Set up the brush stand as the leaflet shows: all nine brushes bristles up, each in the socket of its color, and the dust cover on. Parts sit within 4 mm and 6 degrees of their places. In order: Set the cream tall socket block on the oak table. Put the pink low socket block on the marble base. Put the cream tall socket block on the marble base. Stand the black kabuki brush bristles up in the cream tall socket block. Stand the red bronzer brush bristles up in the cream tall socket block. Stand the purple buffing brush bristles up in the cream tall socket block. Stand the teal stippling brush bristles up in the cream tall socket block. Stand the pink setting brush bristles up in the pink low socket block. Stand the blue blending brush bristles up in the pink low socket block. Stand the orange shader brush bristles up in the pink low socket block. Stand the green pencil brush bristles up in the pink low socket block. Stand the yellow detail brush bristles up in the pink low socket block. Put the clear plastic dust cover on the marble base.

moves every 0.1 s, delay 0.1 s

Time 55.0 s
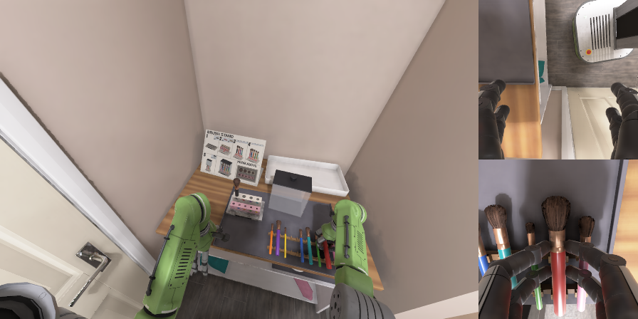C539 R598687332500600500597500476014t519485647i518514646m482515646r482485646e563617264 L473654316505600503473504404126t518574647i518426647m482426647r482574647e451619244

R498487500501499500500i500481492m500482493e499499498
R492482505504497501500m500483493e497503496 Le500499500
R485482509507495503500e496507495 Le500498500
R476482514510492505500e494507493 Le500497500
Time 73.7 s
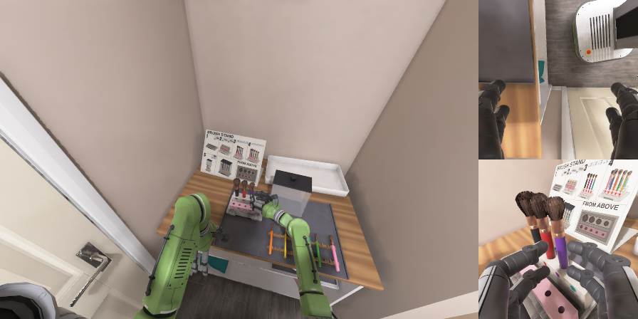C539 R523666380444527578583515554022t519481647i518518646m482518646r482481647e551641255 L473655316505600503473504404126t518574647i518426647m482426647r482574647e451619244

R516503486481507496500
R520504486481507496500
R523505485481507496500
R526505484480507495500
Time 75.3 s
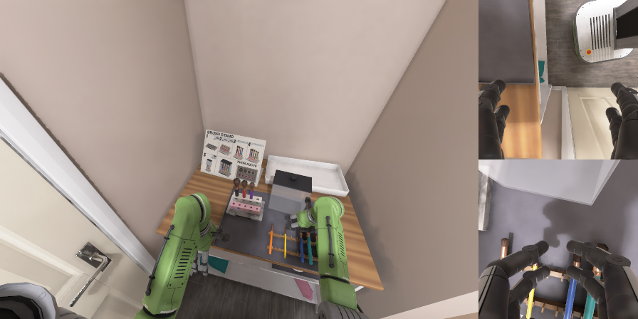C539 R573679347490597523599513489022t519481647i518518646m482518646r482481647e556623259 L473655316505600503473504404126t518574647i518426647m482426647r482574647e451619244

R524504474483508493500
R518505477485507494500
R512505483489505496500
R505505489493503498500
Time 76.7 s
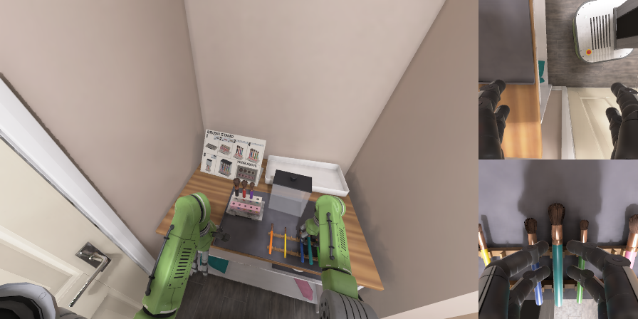C539 R581685336500600500597500477022t519481647i518518646m482518646r482481647e558622263 L473654315505600503473504404126t518574647i518426647m482426647r482574647e451618244

R500507499e500503500
Re500503500
hold
Rm500501500
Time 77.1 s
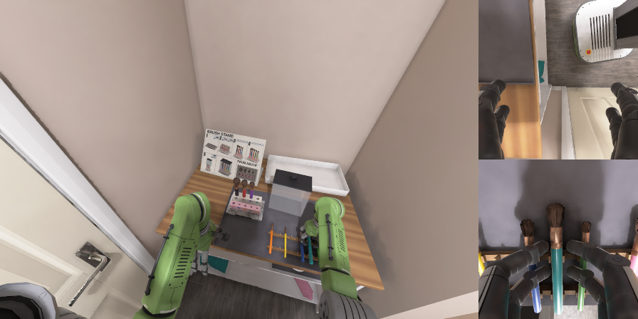C539 R582687336500600500597500477022t519481647i518518646m482518646r482482647e558622263 L473653316505600503473504404126t518574647i518426647m482426647r482574647e451618244

hold
Rt500504499i500498500m500498500r500502500
Rt500506499i500496500m500496500r500505500
Rt500506500
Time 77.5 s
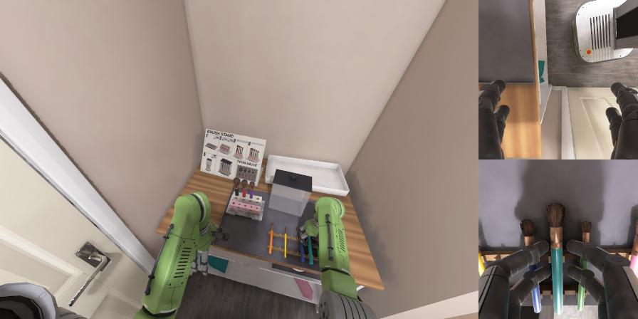C539 R582687336500600500597500477017t519484646i518517646m482517646r482483647e558622263 L473653316505600503473504404126t518574647i518426647m482426647r482574647e451618244

Rt500504500i500496500m500496500r500505500
Rt500499500i500496500m500496500r500500499
Ri500496500m500496500
Ri500501500m500496500r500499500
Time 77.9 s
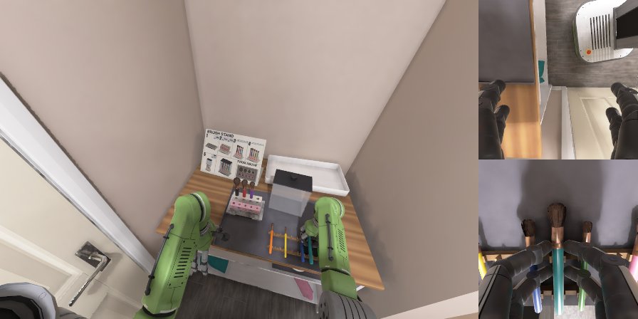C539 R582687336500600500597500477013t519484647i518513647m482513647r482485646e558622263 L473653316505600503473504404126t518574647i518426647m482426647r482574647e451618244

Rt500505499i500496499m500496499r500506499
Rt500510496i500489495m500490495r500514495
Rt500515494i500482491m500483491r500521491
Rt500514494i500481491m500481491r500520491
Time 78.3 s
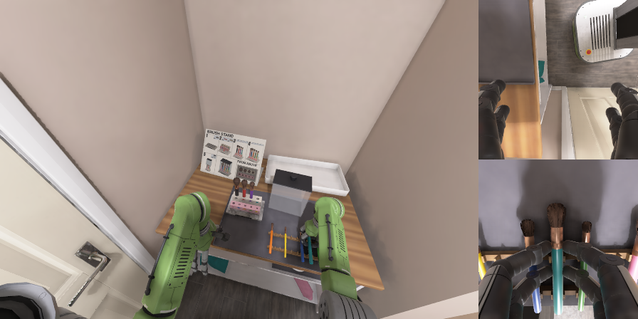C539 R582687336500600500597500477009t519487646i518512646m482512646r482486646e558622263 L473653316505600503473504404126t518574647i518426647m482426647r482574647e451618244

R500493499
R499486500i500482492
R492480505503499498500
R483477510507498496500
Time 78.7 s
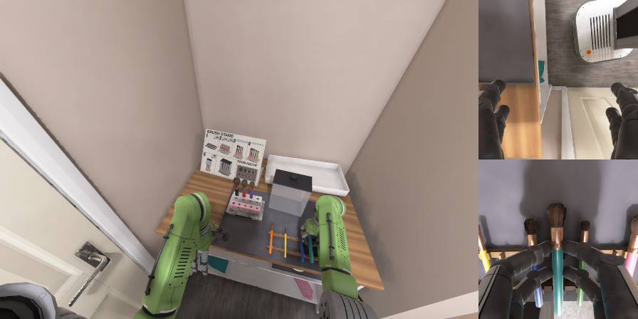C539 R580683337501600502597500477009t519487646i518512646m482511646r482487646e557621262 L473653316505600503473504404126t518574647i518426647m482426647r482574647e451618244

R471475517512497495500
R462476522516496495500
R459478524518495496500
R460480523519494497500
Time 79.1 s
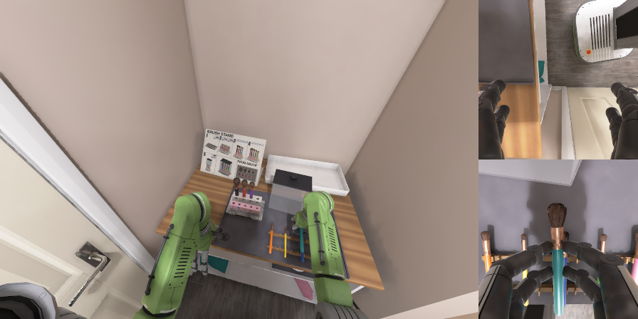C539 R567673346507597522598497482009t519487646i518512646m482511646r482487646e552621257 L473653316505600503473504404126t518574647i518426647m482426647r482574647e451618244

R463483520520494498500
R465485519520493499500
R468486517520493500500
R471486517520493501500
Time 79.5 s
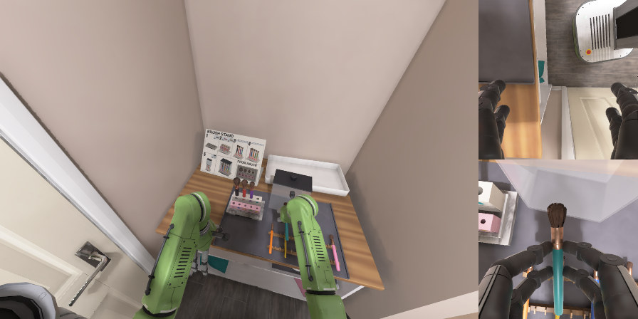C539 R552666356506587549600498491009t519487646i518512646m482511646r482487646e550625249 L473653316505600503473504404126t518574647i518426647m482426647r482574647e451618244

R474487516519493502500
R475488515519493502500
R477489514520492502500
R479490514520492502500
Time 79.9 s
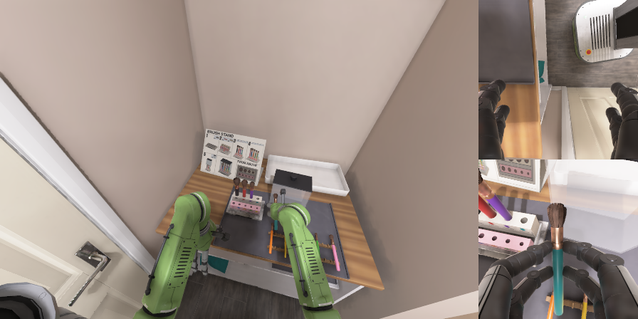C539 R542661363498571570600501501009t519487646i518512646m482511646r482487646e550629244 L473653316505600503473504404126t518574647i518426647m482426647r482574647e451618244

R482490514519492503500
R483490514519492504500
R485490514519492504500
R486491514520492504500
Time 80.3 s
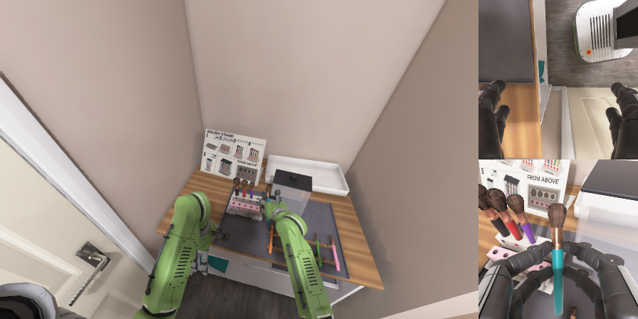C539 R534656370487550586599504513009t519487646i518512646m482511646r482487646e550633240 L473653316505600503473504404126t518574647i518426647m482426647r482574647e451618244

R488491515520491504500
R490492515519491504500
R492492516519492504500
R494493517519492504500
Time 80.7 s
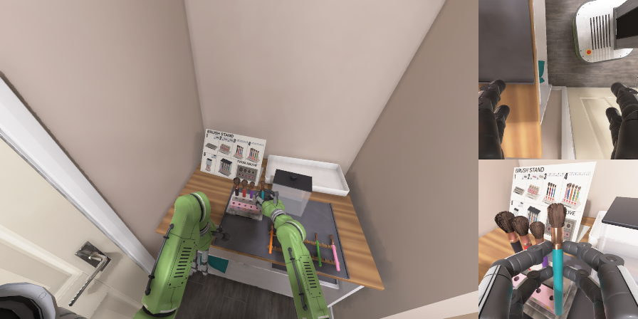C539 R528652377474525593596504526009t519487646i518512646m482511646r482487646e550639242 L473653316505600503473504404126t518574647i518426647m482426647r482574647e451618244

R495494519518492503500
R496496519516493502500
R497501515512495502500
R498504510507497501500
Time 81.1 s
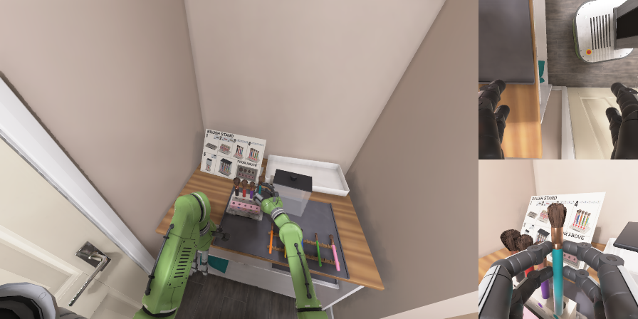C539 R527650385465503594594501535009t519487646i518512646m482512646r482487646e550647249 L473653316505600503473504404126t518574647i518426647m482426647r482574647e451618244

R499504504503499500500
hold
hold
hold
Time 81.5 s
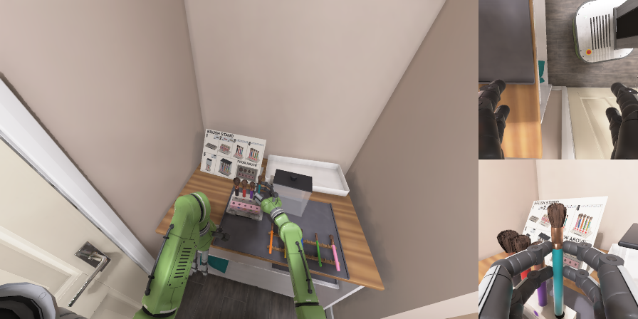C539 R526651386464500593593500536009t519487646i518512646m482512646r482487646e550648250 L473653316505600503473504404126t518574647i518426647m482426647r482574647e451618244

R501501500
R501502500
R501502500
R500502499
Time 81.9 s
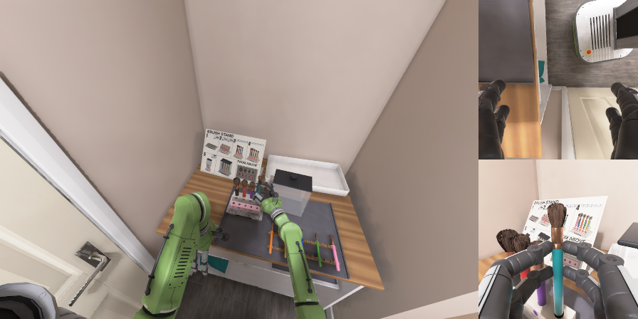C539 R527652386464500593593500536009t519487646i518512646m482512646r482487646e550648251 L473653316505600503473504404126t518574647i518426647m482426647r482574647e451618244

R500504498
R500506498
R500509499
R500513500
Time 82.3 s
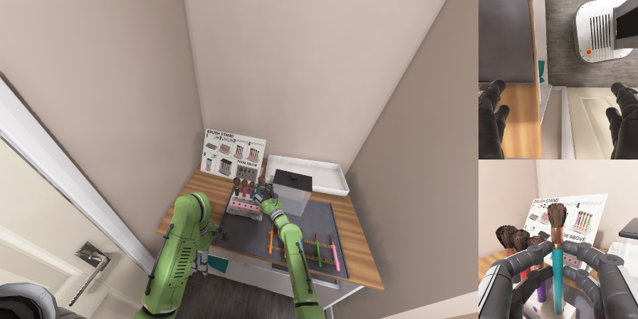C539 R527655386464500593593500536009t519487646i518512646m482512646r482487646e550649251 L473653316505600503473504404126t518574647i518426647m482426647r482574647e451618244

R500516499
R500519499
R500517499
R501515499
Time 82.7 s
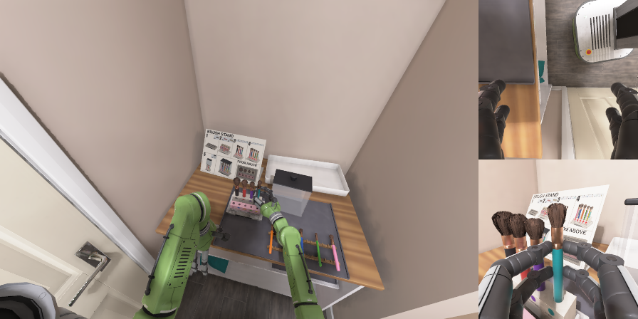C539 R527662386464500593593500536009t519487646i518512646m482512646r482487646e550650251 L473653316505600503473504404126t518574647i518426647m482426647r482574647e451618244

R500510499
R500506499
hold
hold
